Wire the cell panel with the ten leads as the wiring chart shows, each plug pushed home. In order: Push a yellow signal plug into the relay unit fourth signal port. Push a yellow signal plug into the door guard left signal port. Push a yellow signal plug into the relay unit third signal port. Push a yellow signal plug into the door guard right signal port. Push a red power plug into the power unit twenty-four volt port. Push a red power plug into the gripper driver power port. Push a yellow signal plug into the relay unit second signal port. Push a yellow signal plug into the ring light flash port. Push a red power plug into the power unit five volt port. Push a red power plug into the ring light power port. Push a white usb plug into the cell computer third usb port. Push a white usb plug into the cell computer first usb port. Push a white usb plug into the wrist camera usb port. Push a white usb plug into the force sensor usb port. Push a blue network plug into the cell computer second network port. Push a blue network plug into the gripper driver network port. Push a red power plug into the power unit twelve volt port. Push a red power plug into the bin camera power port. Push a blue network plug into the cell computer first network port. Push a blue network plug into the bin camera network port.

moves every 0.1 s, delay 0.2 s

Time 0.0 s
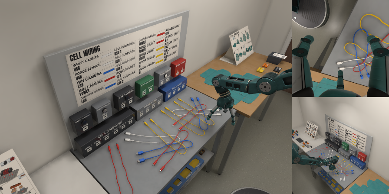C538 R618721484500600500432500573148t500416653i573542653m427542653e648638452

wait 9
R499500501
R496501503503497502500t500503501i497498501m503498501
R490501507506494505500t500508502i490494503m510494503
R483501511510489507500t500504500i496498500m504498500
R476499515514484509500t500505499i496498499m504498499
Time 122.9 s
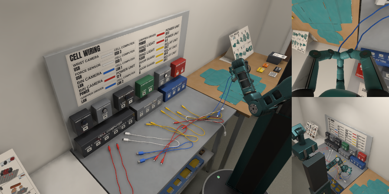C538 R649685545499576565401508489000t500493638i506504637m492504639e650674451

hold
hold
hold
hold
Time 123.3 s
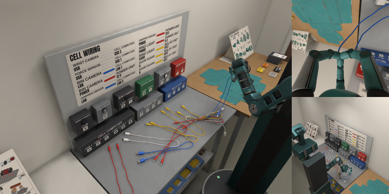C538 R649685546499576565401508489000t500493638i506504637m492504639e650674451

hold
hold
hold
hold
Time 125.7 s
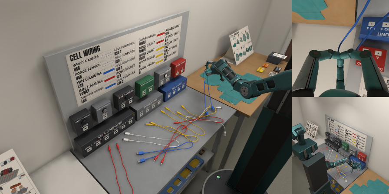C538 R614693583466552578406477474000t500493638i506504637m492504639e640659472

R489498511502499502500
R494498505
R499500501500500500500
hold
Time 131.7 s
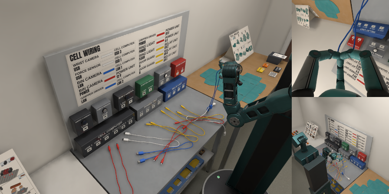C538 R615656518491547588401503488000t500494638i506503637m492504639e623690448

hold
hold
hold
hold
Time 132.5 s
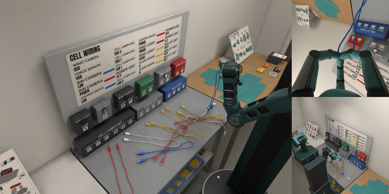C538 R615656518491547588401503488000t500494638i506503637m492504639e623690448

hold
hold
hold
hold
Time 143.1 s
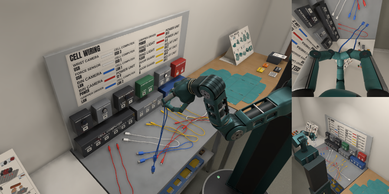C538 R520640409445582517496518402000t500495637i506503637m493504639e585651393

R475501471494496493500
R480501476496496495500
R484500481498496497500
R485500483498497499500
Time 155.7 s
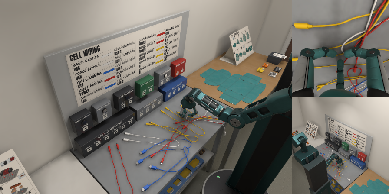C538 R570741506500600500518500402022t500480637i517510636m483510637e624690447

R500508500
R500505500
hold
hold
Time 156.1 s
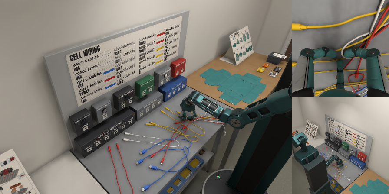C538 R570746506500600500518500402022t500480637i517510636m483510637e624691447

Rt500503500i498499500m503499500
Rt500505500i496498500m505497500
Rt500505500i496498500
Rt500504500i496497500m505497500
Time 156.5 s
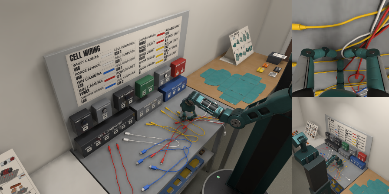C538 R570747506500600500518500402020t500482637i516509636m484509637e624691447

Rt500504500i496497500m505497500
Rt500504500i496497500m505497500
Rt500504500i495497500m505497500
Rt500505500i495497500m505497500
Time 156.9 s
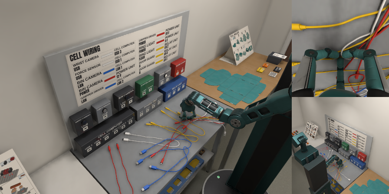C538 R570747506500600500518500402008t500488637i511507637m490506637e624691447

Rt500505500i495497499m505497499
Rt500505500i494497499m501499499
Ri498499498
Rt500506495i491495492m509495493
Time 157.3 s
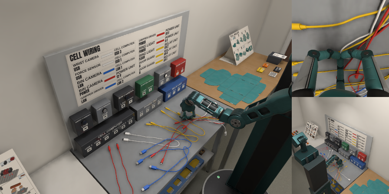C538 R570746505500600500518500402001t500492638i509505639m492504638e624691447

Rt500511491i485491486m515491488
Rt500514488i480489481m519489483
hold
R501497500i481489482
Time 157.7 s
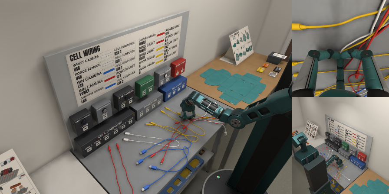C538 R570746506500600500518500402000t500493637i508505638m493504637e624691447

R500492500
R500485500
R499480500
R500478500
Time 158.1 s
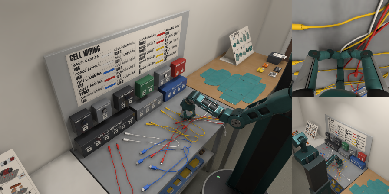C538 R570744505500600500518500402000t500493637i508505638m493504637e624691447

R500479500
R500488500
R500496500
hold
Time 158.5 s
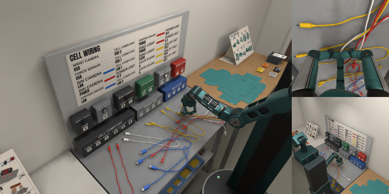C538 R570735506500600500518500402000t500493637i508505638m493504637e624690447

hold
hold
hold
hold
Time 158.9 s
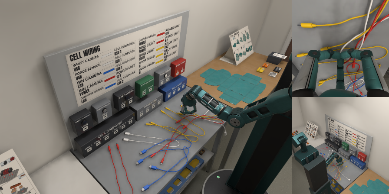C538 R570735505500600500518500402000t500493637i508505638m493504637e623690447

hold
hold
hold
hold
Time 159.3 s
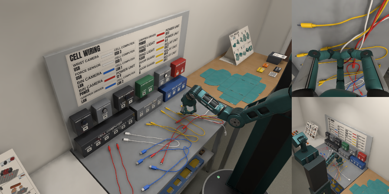C538 R570735505500600500518500402000t500493637i508505638m493504637e623690447

hold
hold
hold
R501493500502499502500
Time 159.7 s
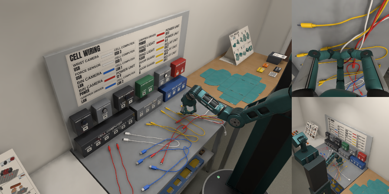C538 R570735505500600500518500402000t500493637i508505638m493504637e623690447

R502484500504499504500
R504472499506500507500
R505463499508500508500
R505458499509500509500
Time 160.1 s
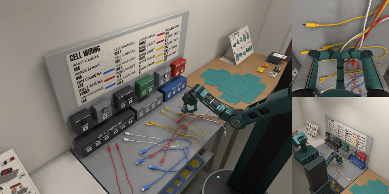C538 R570730506496600504519505402000t500493637i508505638m493504637e625691446

R505455499509500509500
R505454500509500509500
R505455500509500508500
R505455500509500508500
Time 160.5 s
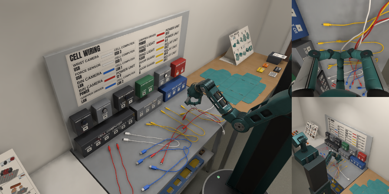C538 R572711506481597518517521404000t500493637i508505638m493504637e629694443

R505455500509500509500
R505455500509500509500
R506455499509500509500
R506455499509500509500
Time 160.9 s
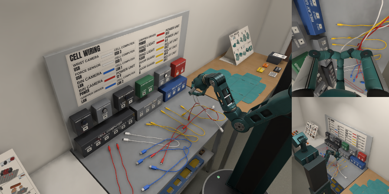C538 R574691506468590531513536408000t500493637i508505638m493504637e629694443

R505455500509500509500
R504455500509500509500
R504455500508500508500
R505455500507500506500
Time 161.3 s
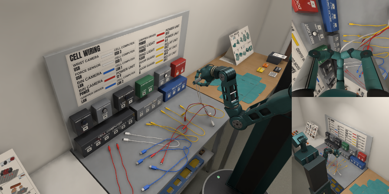C538 R576671506456579542507550414000t500493638i508505638m493504637e627692446

R505455500505500505500
R504454501
R504454501
R504457500
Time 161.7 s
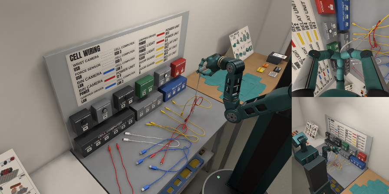C538 R578651507449571549502558418000t500493638i508505638m493504637e620686452

R504461500
R503471500
R502482500
R501492500
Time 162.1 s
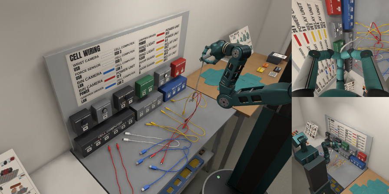C538 R579633507449571549502558418000t500493638i508505638m493504637e610670463

hold
hold
R500500499
hold
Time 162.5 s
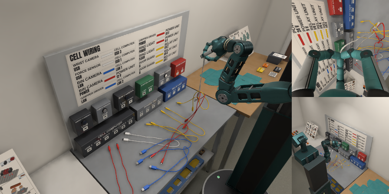C538 R580630507449571549502558418000t500493638i508505638m493504637e608665466

hold
hold
hold
hold
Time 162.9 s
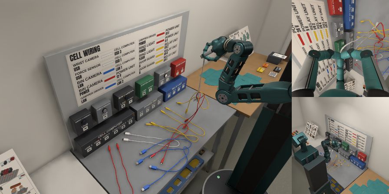C538 R580630507449571549502558418000t500493638i508505638m493504637e607665466

hold
hold
hold
hold
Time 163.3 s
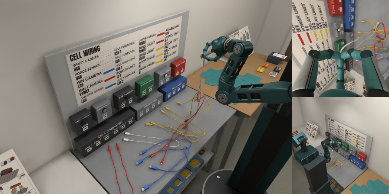C538 R580630507449571549502558418000t500493638i508505638m493504637e607665466

hold
hold
hold
hold
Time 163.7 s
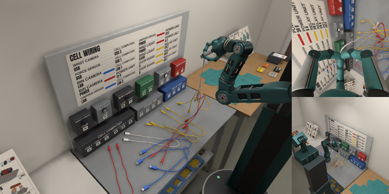C538 R580630507449571549502558418000t500493638i508505638m493504637e608665466

hold
hold
hold
hold
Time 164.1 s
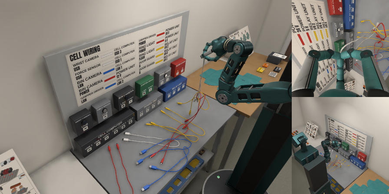C538 R580630507449571549502558418000t500493638i508505638m493504637e608665466

hold
hold
hold
hold
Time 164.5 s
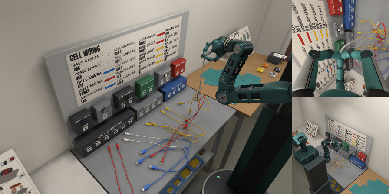C538 R580630507449571549502558418000t500493638i508505638m493504637e607665466

hold
hold
hold
hold
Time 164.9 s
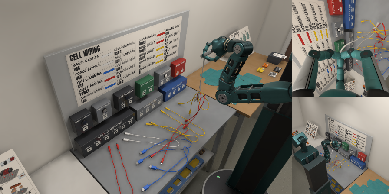C538 R580630507449571549502558418000t500493638i508505638m493504637e607665466

hold
hold
hold
hold
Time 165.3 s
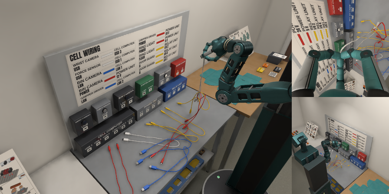C538 R580630507449571549502558418000t500493638i508505638m493504637e607665466

hold
hold
hold
hold
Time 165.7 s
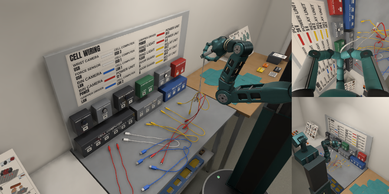C538 R580630507449571549502558418000t500493638i508505638m493504637e607665466

hold
hold
hold
hold
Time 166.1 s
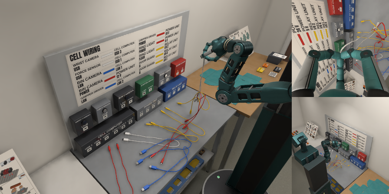C538 R580630507449571549502558418000t500493638i508505638m493504637e607665466

hold
hold
hold
hold
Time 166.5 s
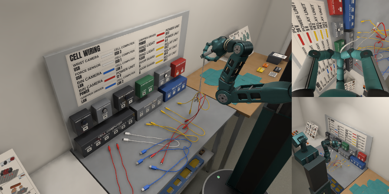C538 R580630507449571549502558418000t500493638i508505638m493504637e607665466

hold
hold
hold
hold
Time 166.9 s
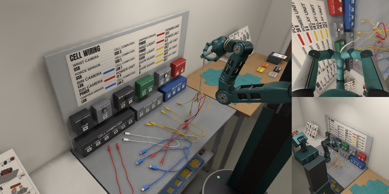C538 R580630507449571549502558418000t500493638i508505638m493504637e607665466

hold
hold
hold
hold
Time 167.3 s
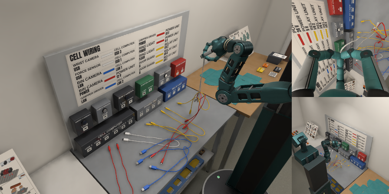C538 R580630507449571549502558418000t500493638i508505638m493504637e607665466

hold
hold
hold
hold
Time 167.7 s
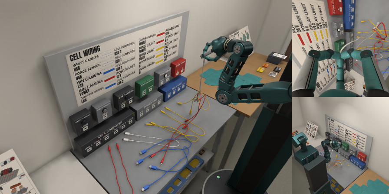C538 R580630507449571549502558418000t500493638i508505638m493504637e607665466

hold
hold
hold
hold
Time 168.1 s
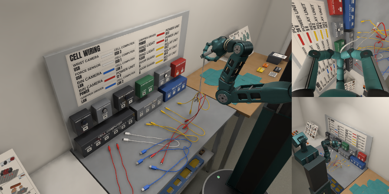C538 R580630507449571549502558418000t500493638i508505638m493504637e607665466

hold
R500516500
R500533500
R501540500
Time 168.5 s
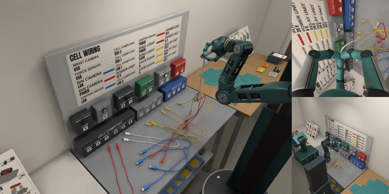C538 R580630507449571549502558418000t500493638i508505638m493504637e607665466

R501534500
R500506500
R500475500
R500461500
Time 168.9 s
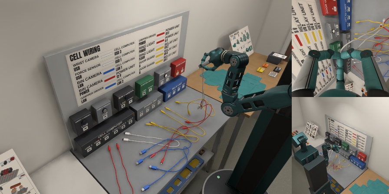C538 R580646507450571549502557418000t500493638i508505638m493504637e616679458

R500466500
R500494500
R500524499
R501538499
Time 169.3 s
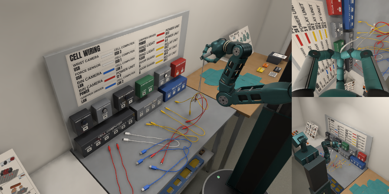C538 R580632507449571549502558418000t500493638i508504638m493504637e609668465

R501534499
R500506500
R500476500
R500462500
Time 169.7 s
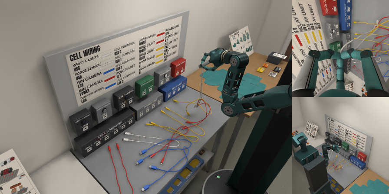C538 R580646507450571549502557418000t500493638i508505638m493504637e616679458

R500465500
R500493500
R500523499
R501538499
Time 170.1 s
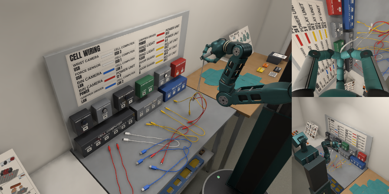C538 R580632507449571549502558418000t500493638i508504638m493504637e609668464

R501535499
R500507500
R500476500
R500461500
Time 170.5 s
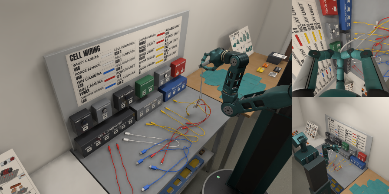C538 R580646507450571549502557418000t500493638i508504638m493504637e616679458

R500462500
R500477500
R500492500
hold
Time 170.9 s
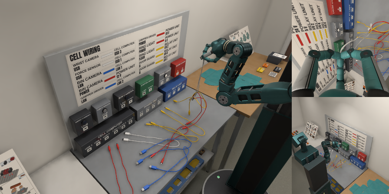C538 R580630507449571549502558418000t500493638i508504638m493504637e608667465

hold
hold
hold
hold
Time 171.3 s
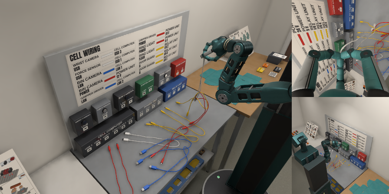C538 R580630507449571549502558418000t500493638i508504638m493504637e608665466

hold
hold
hold
hold
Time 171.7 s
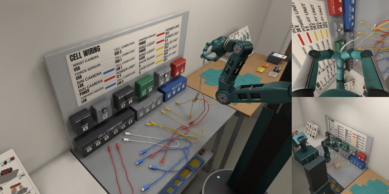C538 R580630507449571549502558418000t500493638i508504638m493504637e608665466

hold
hold
hold
hold
